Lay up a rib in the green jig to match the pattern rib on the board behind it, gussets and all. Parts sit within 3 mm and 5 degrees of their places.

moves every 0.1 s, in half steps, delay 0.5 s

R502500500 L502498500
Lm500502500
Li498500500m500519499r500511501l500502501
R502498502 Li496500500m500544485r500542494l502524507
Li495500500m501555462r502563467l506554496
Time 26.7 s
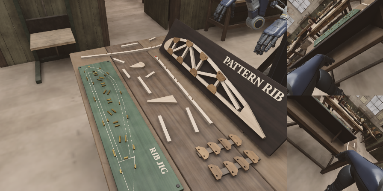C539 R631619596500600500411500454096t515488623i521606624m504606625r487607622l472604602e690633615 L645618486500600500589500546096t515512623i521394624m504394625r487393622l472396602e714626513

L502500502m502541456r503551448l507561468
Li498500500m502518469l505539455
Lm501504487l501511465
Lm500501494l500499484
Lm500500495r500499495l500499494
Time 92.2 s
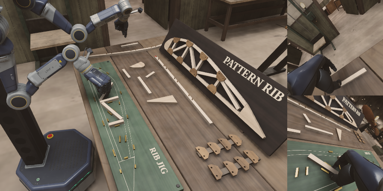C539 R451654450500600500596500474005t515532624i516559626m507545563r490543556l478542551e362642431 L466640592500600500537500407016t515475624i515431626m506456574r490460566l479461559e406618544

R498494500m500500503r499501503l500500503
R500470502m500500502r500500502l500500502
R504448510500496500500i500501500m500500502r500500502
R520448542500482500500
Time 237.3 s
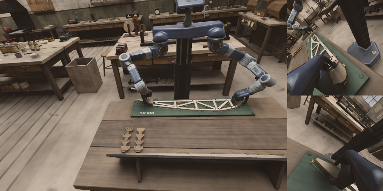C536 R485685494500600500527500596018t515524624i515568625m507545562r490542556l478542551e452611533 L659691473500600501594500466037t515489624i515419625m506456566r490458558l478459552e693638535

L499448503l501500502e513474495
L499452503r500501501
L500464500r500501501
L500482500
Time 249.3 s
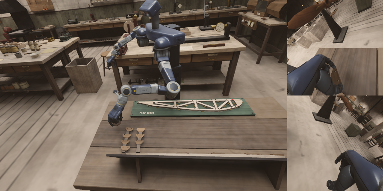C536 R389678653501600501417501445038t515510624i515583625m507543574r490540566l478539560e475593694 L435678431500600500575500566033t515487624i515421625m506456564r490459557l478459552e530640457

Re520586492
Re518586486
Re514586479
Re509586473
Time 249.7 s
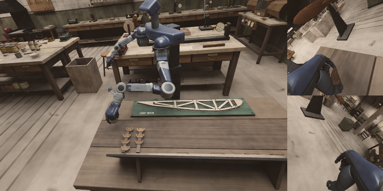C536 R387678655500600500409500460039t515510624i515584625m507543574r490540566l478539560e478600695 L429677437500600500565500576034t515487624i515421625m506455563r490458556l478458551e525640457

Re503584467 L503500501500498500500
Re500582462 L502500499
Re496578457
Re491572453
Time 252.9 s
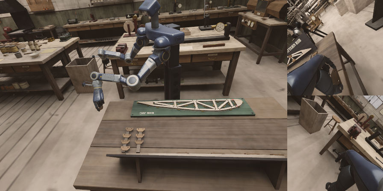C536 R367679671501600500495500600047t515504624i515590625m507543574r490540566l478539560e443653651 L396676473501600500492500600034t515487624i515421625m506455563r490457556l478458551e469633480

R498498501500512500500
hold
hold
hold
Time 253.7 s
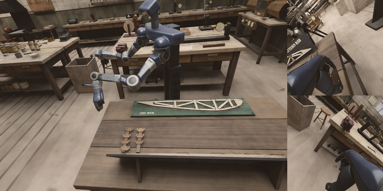C536 R365679673501600500516500599048t515504624i515590625m507543574r490540566l478539560e437648649 L396676473501600500492500600034t515487624i515421625m506455563r490457556l478458551e470633480

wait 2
R502498499
B500500501
B500500504
B500500510
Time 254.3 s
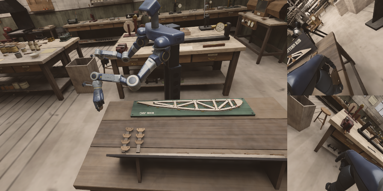C536 R365679673501600500516500599048t515504624i515590625m507543574r490540566l478539560e437648649 L396677473501600500492500600034t515487624i515421625m506455563r490457556l478458551e470633480

B500500517
B500500524
B500500529
B500500535
B501500541
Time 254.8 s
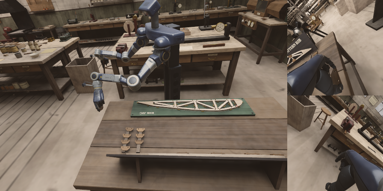C536 R364679672501600500515500599048t515504624i515590625m507543574r490540566l478539560e436648648 L397677472501600500492500600034t515487624i515421625m506455563r490457556l478458551e470633479

B501500546
B500500551
B500501556
B501501561
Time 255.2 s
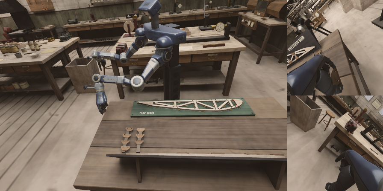C536 R357679659501600500507500600048t515504624i515590625m507543574r490540566l478539560e432648642 L405677462501600500484500599034t515487624i515421625m506455563r490457556l478458551e477633476

B501500565
L504500500 B500500569
B500500573
B500500576
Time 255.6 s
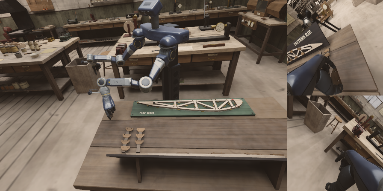C536 R347679634501600500493500600048t515504624i515590625m507543574r490540566l478539560e424648629 L423677446501600500470500595034t515487624i515421625m506455563r490457556l478458551e491633470

B501500578
B501501580
B501501582
B500500584
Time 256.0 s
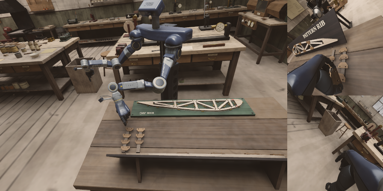C536 R340679602501600500476500597048t515504624i515590625m507543574r490540566l478539560e415648608 L448677430501600500454500589034t515487624i515421625m506455563r490457556l478458551e513633465

B500500585
R504498503498500501500 B501500585
R504498503 B501500585
B500500585
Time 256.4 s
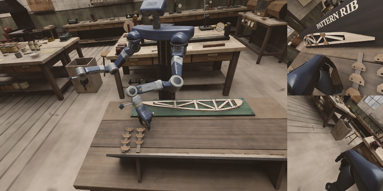C536 R340679551501600500451500587048t515504624i515590625m507543574r490540566l478539560e411648581 L489677415501600500432500573034t515487624i515421625m506455563r490457556l478458551e539633465

B500501584
B501501582
B501500580
B501500577
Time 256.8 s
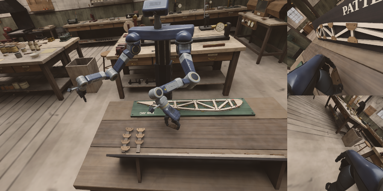C536 R353679505500600500430500572048t515504624i515590625m507543574r490540566l478539560e414648552 L532676411501600500415500553034t515487624i515421625m506455563r490457556l478458551e567633473

B500500575
B500500572
Lt500484499r500499500 B500500568
B501501564
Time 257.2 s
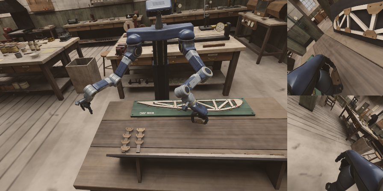C536 R373679468501600500416500554048t515504624i515590625m507543574r490540566l478539560e424648524 L569677417501600500406500533034t515487624i515421625m506455563r490457556l478458551e592633487

B501501560
B501500555
B500500550
B500500545
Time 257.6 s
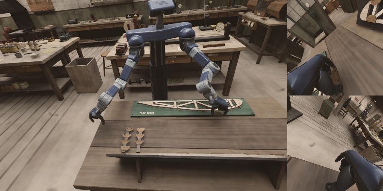C536 R405679433500600500405500531048t515504624i515590625m507543574r490540566l478539560e438648503 L608677433500600500400500508034t515487624i515421625m506455563r490457556l478458551e611633504

B500500540
B500500534
B500500528
B500500522
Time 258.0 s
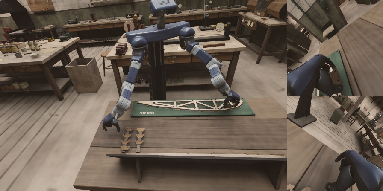C536 R433679414500600500401500514048t515504624i515590625m507543574r490540566l478539560e454648488 L632677449500600501400500490034t514487625i515421625m506455563r490457556l478458551e623633521

B500500516
B500500510
hold
hold
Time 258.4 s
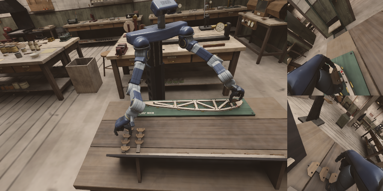C536 R450679405500600500400500503048t515504624i515590625m507543574r490540566l478539560e465648480 L645677462500600501402500480034t514487625i515421625m506455563r490457556l478458551e629633534

R497498504
R484498508500502500500
R469502514500506500500
R458514519500508500500
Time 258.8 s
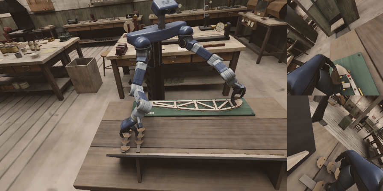C536 R460679401500600500400500498048t515504624i515590625m507543574r490540566l478539560e470648477 L651677468500600501403500475034t514487625i515421625m506455563r490457556l478458551e631633539

R458528519498508501500
R471534513
R488532506
R497520504
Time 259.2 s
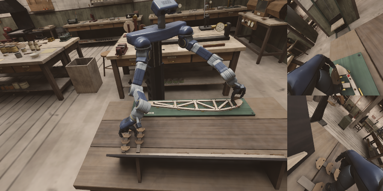C536 R458679402500600500400500499048t515504624i515590625m507543574r490540566l478539560e470648477 L651677468500600501403500475034t514487625i515421625m506455563r490457556l478458551e631633539

hold
hold
R502498504
hold
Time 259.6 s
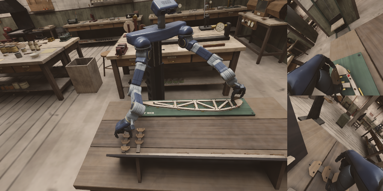C536 R450685405500600500400500504048t515504624i515590625m507543574r490540566l478539560e467651481 L650676468500600501403500475034t514487625i515421625m506455563r490457556l478458551e631633539

hold
hold
R504496503 Lt502484498
hold
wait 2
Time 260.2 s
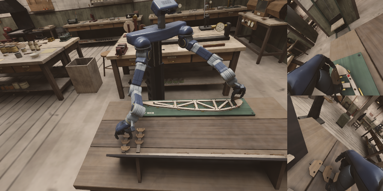C536 R449687405500600500400500504048t515504624i515590625m507543574r490540566l478539560e467652481 L651677468500600501403500475034t514487625i515421625m506455563r490457556l478458551e631633539

R501514502 L485506483500504500500
R501528502 L471514466498508501500
R500532504 L468528465498508501500
R500526504t500504500i500496500 L478538475500506500500
R502514504500500500500t500505500i500495500 L488526490
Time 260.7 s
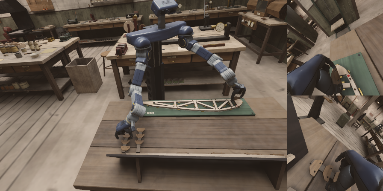C536 R450687405500600500400500504048t515504624i515590625m507543574r490540566l478539560e467652481 L651677468500600501403500475034t515487625i515421625m506455563r490457556l478458551e631633539

Rt500505500i500495500 L498508501
Rt500505500i500495500
Rt500504500i500495500 L502498504
R499498503t500504500i500495500
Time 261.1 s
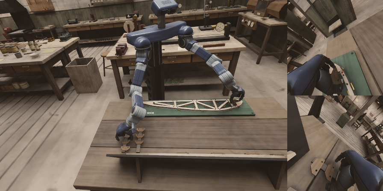C536 R450691405500600500400500504048t515504624i515590625m507543574r490540566l478539560e468653482 L647679463500600500402500478034t515487625i515421625m506455563r490457556l478458551e627633535

Rt500504500i500495500
Rt500499500i500499500
Rt500504500i500495500
Rt500510499i501490499m500500497r500500497l501501498
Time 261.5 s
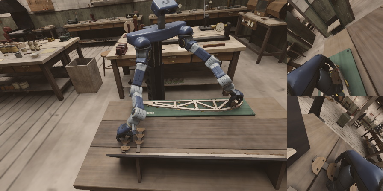C536 R450694405500600500400500504040t515508624i515585625m507543574r490540566l478539560e469653482 L644684460500600501402500480034t515487625i515421625m506455563r490457556l478458551e625634534

R501494502t501515498i502486498
R501470502m500500497r500500497l501501497
R505444504500498500500t501516498i501485498m500500497r500500497
R520430517500484500500m500500497l501500498
R538432530500466500500m500500497r500500497l500500498e484514522
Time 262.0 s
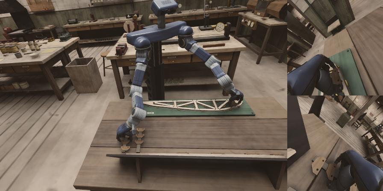C536 R450694405500600500400500504036t515511624i515580625m507543574r490540566l478539560e469653482 L644684460500600500402500480034t515487625i515421625m506455563r490457556l478458551e625634534

R560456546500448500500m500500497l500500498e485532544
R577482557500434500500m500500497r500501497l500500498e492548563
R584496562500428500500e501550572
R584498562502426499500m500500497r500501497l500501498e505544570
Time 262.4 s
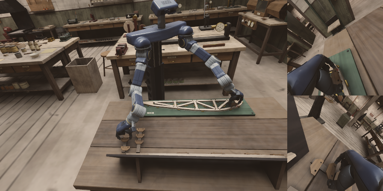C536 R451686405500600500400500502033t515513624i515578625m507543570r490540562l479540556e468652482 L644684460500600500402500480034t515487625i515421625m506455563r490457556l478458551e625634534

R586496561502426499500e508538568
R585496560500428500500e512534566
R583498560500428500500m500502499r500501499l500501499e515528564
R583498560500426500500
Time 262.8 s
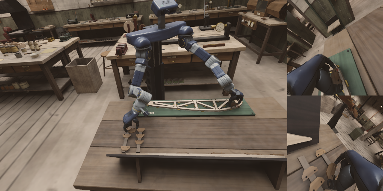C536 R465679415500600499408500461033t515513624i515578625m507543566r490541559l479540554e465659491 L644684460500600500402500480034t515487625i515421625m506455563r490457556l478458551e625634534

R583496560502426499500
R583496560502428499500
R583498560500428500500
R583498560500426500500e520510539
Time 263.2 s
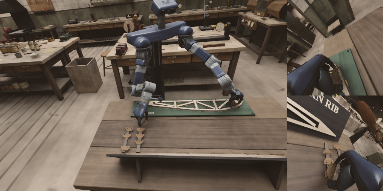C536 R483678428500600500442500418033t515513624i515578625m507543563r490541557l478541552e467668507 L644684460500600500402500480034t515487625i515421625m506455563r490457556l478458551e625634534

R583498560500426500500e513506525
R581498560502428499500
R581498560502428499500
R583498560502426499500 Lt500484498
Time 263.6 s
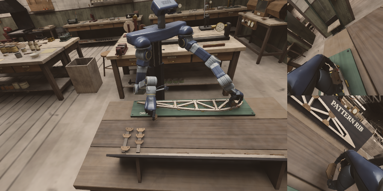C536 R499678439500600500487500401034t515513624i515578625m507545563r490542556l478542551e472673520 L644684460500600500402500480034t515487625i515421625m506455563r490457556l478458551e625634533

R583498560500426500500
R581498560500428500500e472486454
R573498554502434499500e470482441
R562498546502444499500e478482440
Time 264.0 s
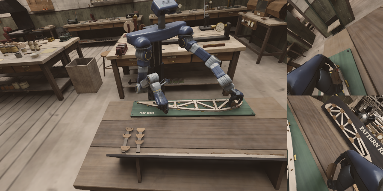C536 R520677453500600500547500412034t515513624i515578625m507545563r490542556l478542551e476675527 L644684460500600500402500480034t515487625i515421625m506455563r490457556l478458551e625634533

R543500532502462499500
R524500519502478499500
R515498512499484498500
R514498511499488498500
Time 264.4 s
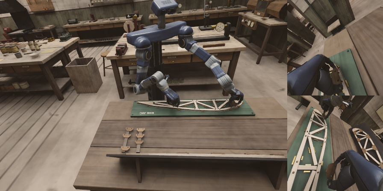C536 R536677464499600499583500444034t515513624i515578625m507545563r490542556l478542551e473674521 L645684460500600500402500480034t514487625i515421625m506455563r490457556l478458551e625634533

R508500507500492500500
hold
R499498503
hold
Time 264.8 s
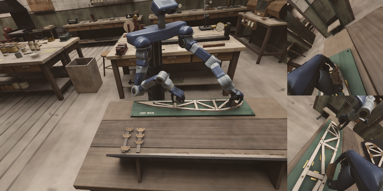C536 R547677472500600500597500474034t515513624i515578625m507545563r490542556l478542551e470671512 L644684460500600500402500480034t514487625i515421625m506455563r490457556l478458551e625634533

R496500502500502500500 L499500503
R486508498500504500500 L498508501
R476516497500506500500 L498516501
R471518497500508500500 L498514501
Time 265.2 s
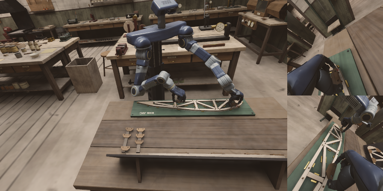C536 R548677473500600500598500479034t515513624i515578625m507545563r490542556l478542551e470670510 L644684460500600500402500480034t514487625i515421625m506455563r490457556l478458551e625634534

R473516496500506500500 L499510503t501488499i501512499
R484508499 Lt500496500i500504500
R494504501500502500500 Lt500501500i500499500
L501500502t500502500i500498500
Lt500503500i500497500
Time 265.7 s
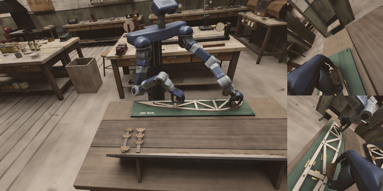C536 R546678472500600500597500476034t515513624i515578625m507545563r490542556l478542551e471672514 L644686460500600500402500480034t514487625i515421625m506455563r490457556l478458551e624635533

Lt500504500i500496500
R499498503 Lt500504500i500495500m500501505r500502503l501502502
Lm500502507r500501503l500501503
L499494503t501501500m500502508r500502507l501502505
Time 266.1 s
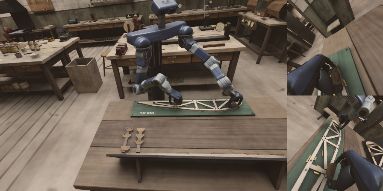C536 R542681472500600500596500473034t515513624i515578625m507545563r490542556l478542551e473674521 L644687460500600500402500480035t514488625i515420626m506455563r490457556l478458551e624635533

L499476503m500500506r500500504l500501503
L499458503m500499504r500500503
L499450503r500500502l500500502
L498454501r500500502e509478495
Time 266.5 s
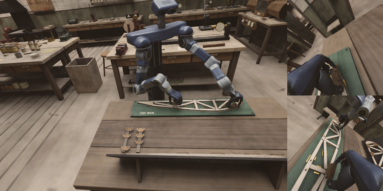C536 R542681471500600500596500473034t515513624i515578625m507545563r490542556l478542551e473674521 L644687460500600500402500480041t514492625i515415626m506456564r490457557l478459552e624635533

L498472501m500500501r500500502
Lr500500502l501500502
hold
Lr500501501
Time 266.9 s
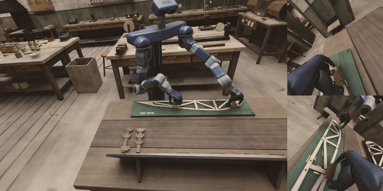C536 R542681471500600500596500473034t515513624i515578625m507545563r490542556l478542551e473674521 L644683460500600500402500480043t515493625i515414626m506457573r490459562l478461556e625634533

hold
hold
R497500504
R495502503
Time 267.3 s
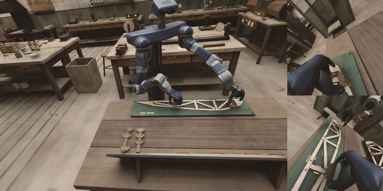C536 R542681472500600500596500473034t515513624i515578625m507545563r490542556l478542551e472674521 L644677460500600500402500480043t515493625i515414626m506456574r490459565l479461559e626631533

hold
R499500503
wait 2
R499510503
R500522504500498500500
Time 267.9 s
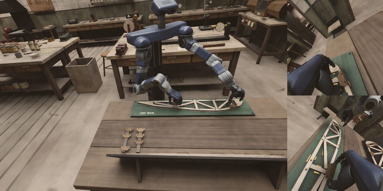C536 R542681472500600500596500473034t515513624i515578625m507545563r490542556l478542551e473674521 L644677460500600500402500480043t515493625i515414626m506456574r490460566l479461559e626631533

R501524506
R500522504
R499516503e509502518
R499512503t500512499i501488499r500501500e505500509
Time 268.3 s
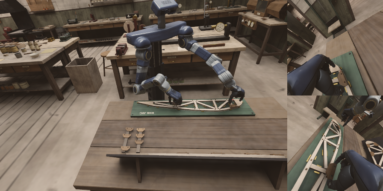C536 R542681472500600500596500473034t515513624i515578625m507545563r490542556l478542551e473674522 L644677460500600500402500480043t515493625i515414626m506456574r490460566l479461559e626631533

Rt500504500i500496500
Rt500499500i500501500r500499500
Rt500498500i500502500r500499500
Rt500497500i500503500
